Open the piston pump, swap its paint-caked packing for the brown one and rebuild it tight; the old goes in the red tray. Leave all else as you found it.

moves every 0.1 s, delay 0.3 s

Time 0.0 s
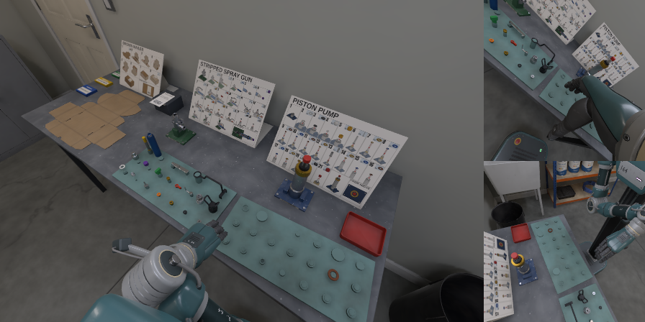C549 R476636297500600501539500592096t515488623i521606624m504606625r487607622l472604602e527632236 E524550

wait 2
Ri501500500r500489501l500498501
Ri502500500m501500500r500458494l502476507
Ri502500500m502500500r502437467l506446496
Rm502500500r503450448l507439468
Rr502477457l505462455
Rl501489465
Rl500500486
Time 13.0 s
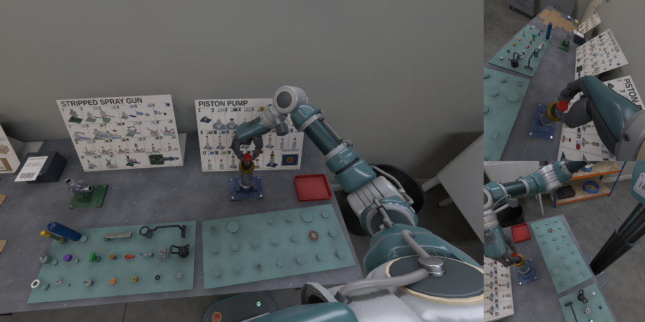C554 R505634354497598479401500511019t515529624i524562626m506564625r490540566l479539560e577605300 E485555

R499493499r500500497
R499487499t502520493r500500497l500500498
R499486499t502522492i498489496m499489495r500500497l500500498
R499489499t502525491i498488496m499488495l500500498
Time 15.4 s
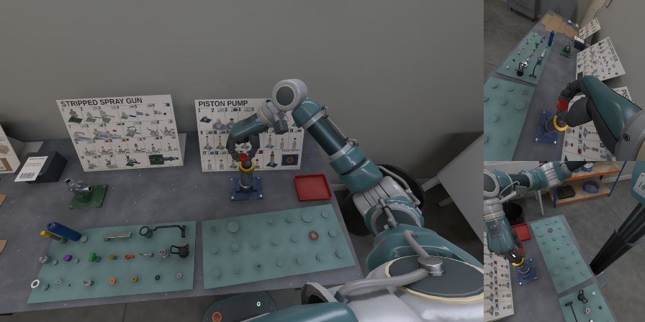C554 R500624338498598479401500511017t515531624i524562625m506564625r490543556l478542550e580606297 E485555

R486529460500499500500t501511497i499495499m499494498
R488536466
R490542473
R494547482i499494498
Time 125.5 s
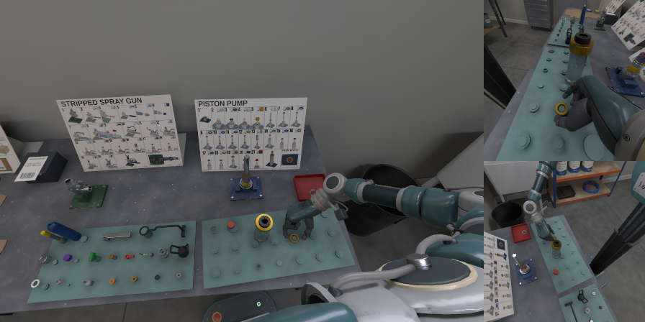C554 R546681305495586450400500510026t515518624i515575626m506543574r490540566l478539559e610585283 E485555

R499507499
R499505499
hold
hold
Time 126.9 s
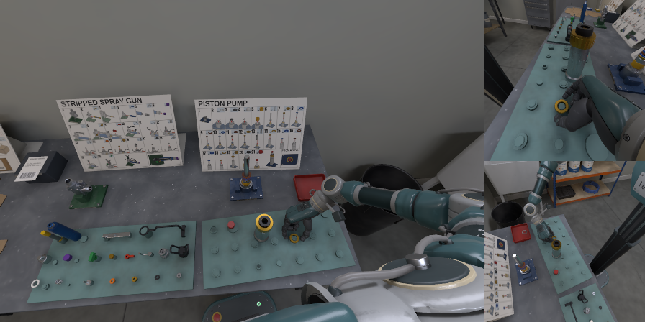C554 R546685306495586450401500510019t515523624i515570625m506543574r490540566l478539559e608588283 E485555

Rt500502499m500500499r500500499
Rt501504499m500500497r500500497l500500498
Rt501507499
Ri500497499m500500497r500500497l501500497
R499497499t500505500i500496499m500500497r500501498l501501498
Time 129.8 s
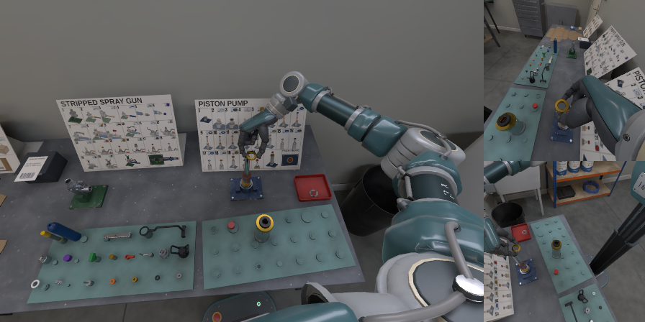C554 R507626353495586450401500510016t515525625i515569625m506544569r490541561l478540555e583581313 E485555

R499503499
R499502498
R499501498
hold
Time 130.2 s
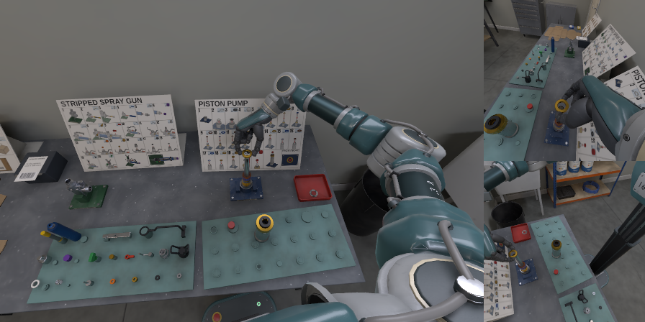C554 R505629355495587450401500510016t515525625i515569625m506544569r490541561l478540555e581582314 E485555

hold
R500502499e499498502
R500505499
R500507499
R500507498
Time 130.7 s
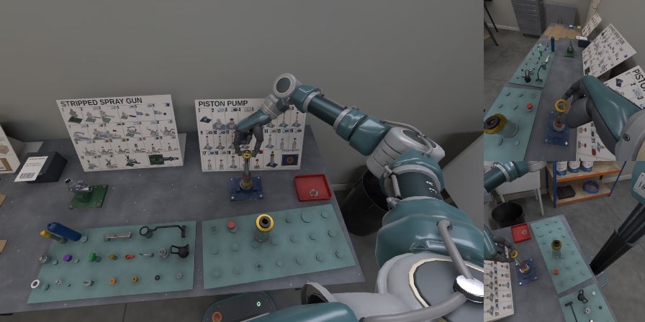C554 R505630355495587450401500510016t515525625i515569625m506544569r490541561l478540555e581582314 E485555

R499507498
R499507499
R499508499t499504499i501495499m500500499r500500499
R500509498
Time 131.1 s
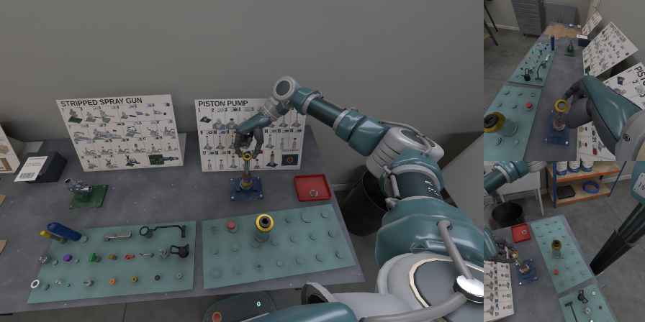C554 R506633355495587450401500510016t515525625i515569625m506544569r490541561l478540555e581583314 E485555

R500515498
R499523498
R499530498
R500533498
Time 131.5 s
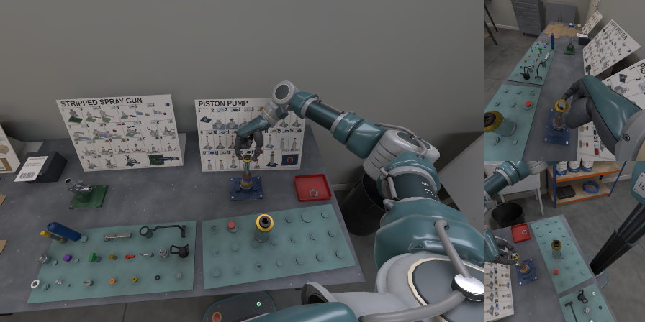C554 R506637355495587450401500510016t514525624i515568625m506544568r490541561l478540555e580585314 E485555

R500532499
R500530498
R499523498e489506501
R499515498
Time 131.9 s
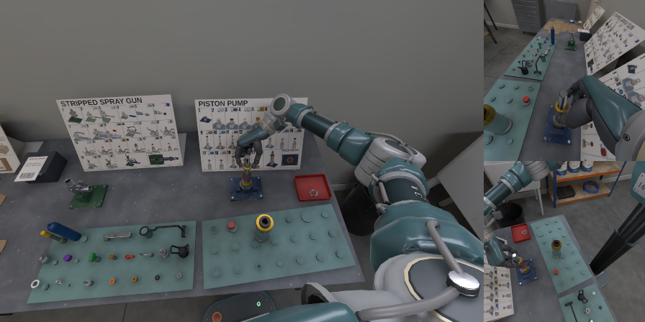C554 R506650355495587450401500510016t514525624i515568625m506544568r490541561l478540555e575591313 E485555

R499507499t502504499
R500504498
R500502499
hold
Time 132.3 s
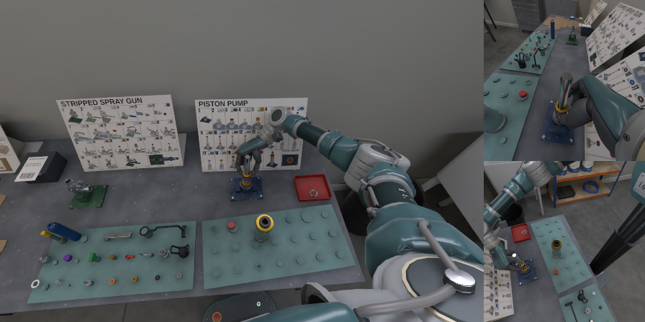C554 R505659355495587450401500510016t513525624i515568625m506544568r490541561l478540555e572593313 E485555

hold
hold
hold
Rt500502500i500498500
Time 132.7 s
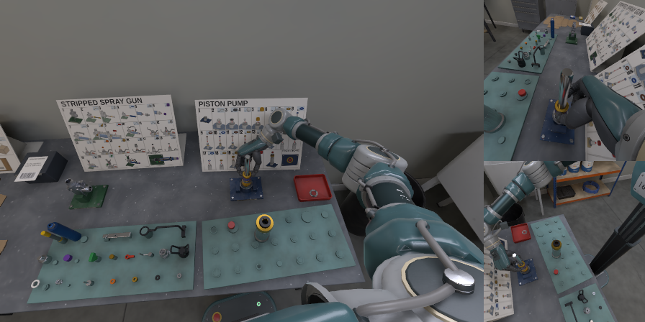C554 R506660355495587450401500510017t515525624i515569626m506544568r490541561l478540555e572593313 E485555

Rt499500500i500499500
Rt500499500i500501500
Rt500498500i500502500
Rt500498500i500502500
Rt500497500i500503500
Rt500495500i500504500m500500502r500500502l500500501
Rm500500504r500499503l500499503
Rm500500505
Ri500501500m500500504r500500502l501499503
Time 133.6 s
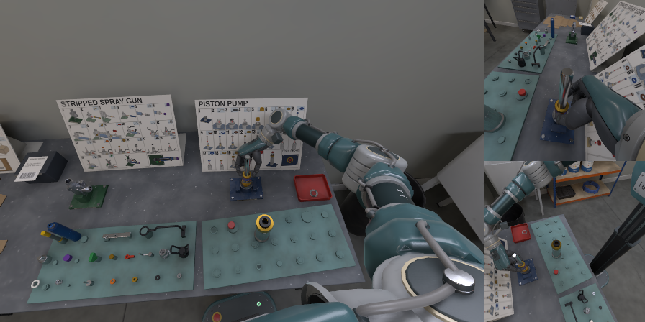C554 R506660355495587450401500510022t515521624i515573626m506544568r490541561l478540555e572593313 E485555

R499492499r500500502
R499479499r500500502
R499465499
R499455499
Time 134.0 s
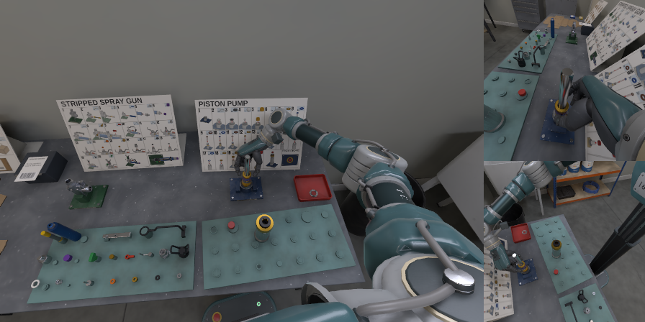C554 R506660355495587450401500510026t515519624i515575626m506543573r490540564l479539559e572593313 E485555

R499449499
R499446499e514478505
R502454489m500500501e519480499
R507469471e528487488
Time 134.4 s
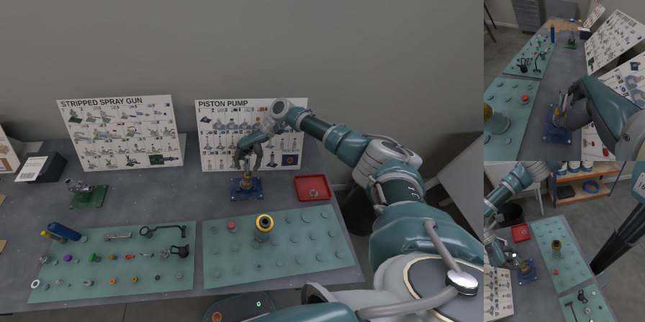C554 R505642355495587451401500510026t515519624i515575626m506543574r490540566l479539559e579587313 E485555

R511483456e535492479
R513493450e536493474
R513498448e534492472
R513499448e532490472
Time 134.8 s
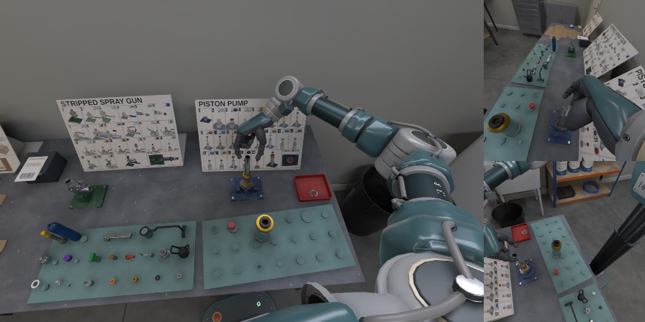C554 R508628347495587451401501510026t515518624i515575626m506543574r490540566l479539559e591580308 E485555

R513501448e530488472
R513504448e528486471
R511514455e520490476
R507529468e510499485
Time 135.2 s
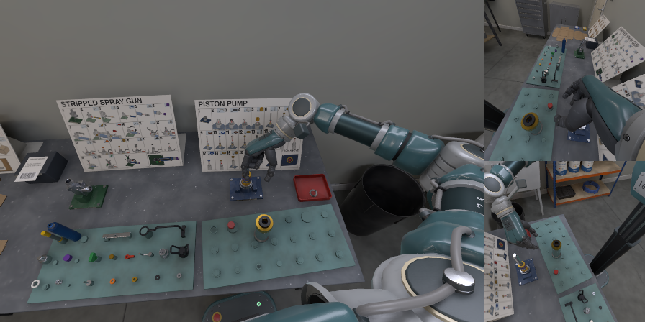C554 R514627326495587451401501510026t515518624i515575626m506543574r490540566l479539559e605575297 E485555

R504535481
R502529492
R500518497
R499509499
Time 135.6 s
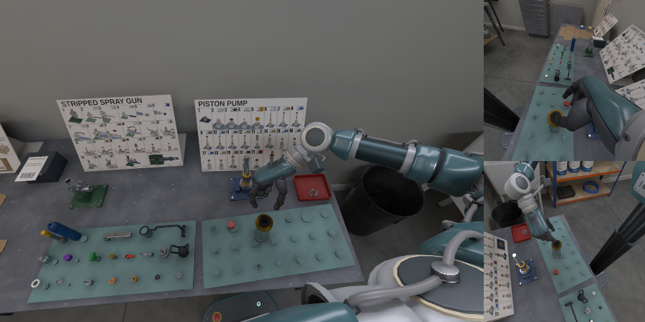C554 R518636310495587450401501510026t515518624i515575626m506543575r490540566l479539559e610574290 E485555

R499504498
R499502499
R499501499
hold
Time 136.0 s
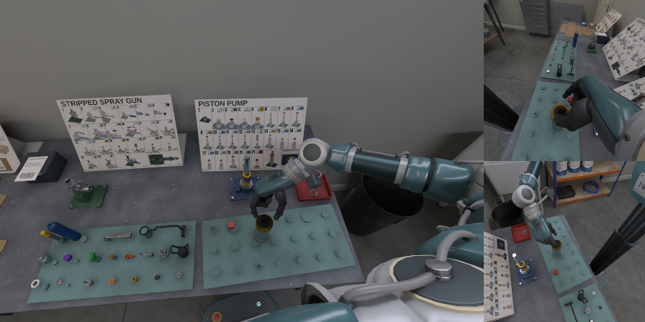C554 R519643309495587450401500511026t515518624i515575626m506543575r490540566l479539559e610576290 E485555

hold
Rt500499500i500502500
Rt500493501i501509501m499501511
Rt500482501i504520501m498509531
Rt500474500i506522500m499537547
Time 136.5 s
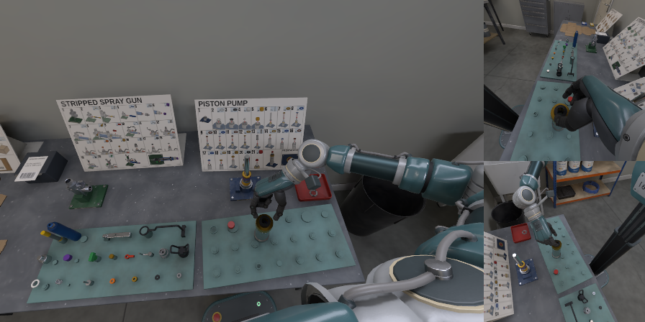C554 R519643309495587450401500511027t515518624i515576626m506543575r490540566l479539559e610576290 E485555

Rt501477498i506518498m501559537
Ri505511498m502546518
Ri503506498m502528502
Rm500511499
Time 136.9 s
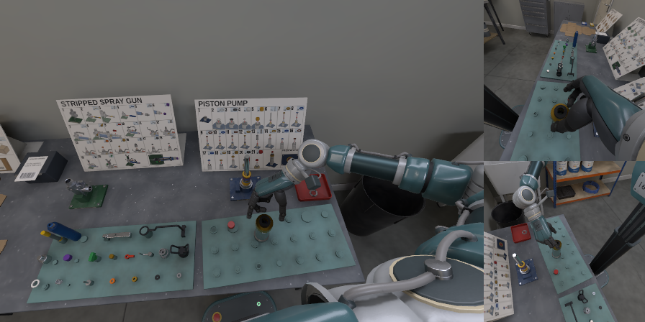C554 R519643309495587450401500511080t515493625i521600626m505577623r490540566l479539559e610576290 E485555

Rt500499500
Rm500503500
hold
R499502499t500504501i500499500m500496500
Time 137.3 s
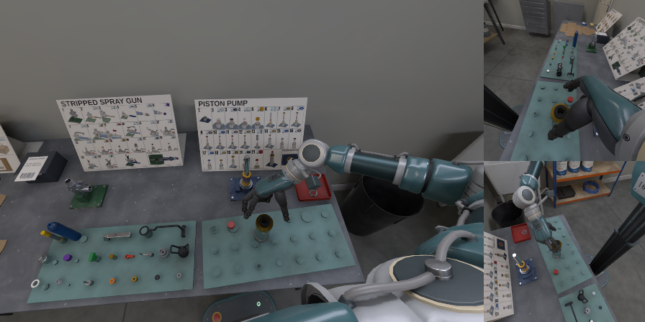C554 R519643309495587450401500511096t515488623i523601626m506606625r490540566l479539559e610576290 E485555

R500512498t500509502i500494500m500490500
R500521498t500514501i500492499m500488500
R499525498t500512500m500488500
R499525498t499509499i500493499m500488500
R499525498t499508500i500489500m500488500
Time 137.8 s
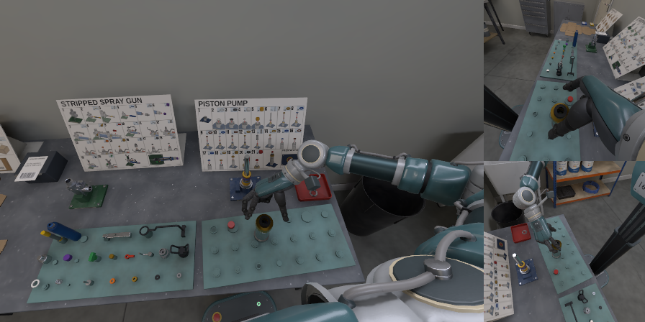C554 R519647309495587450401500510089t515494624i523596627m506599625r490540566l479539559e609578290 E485555

R500524498t500506500i500494500m500495500
R500521499t500506500i500495500m500495500
R500517499i500497500
R499510499t500502500i500498500m500498500
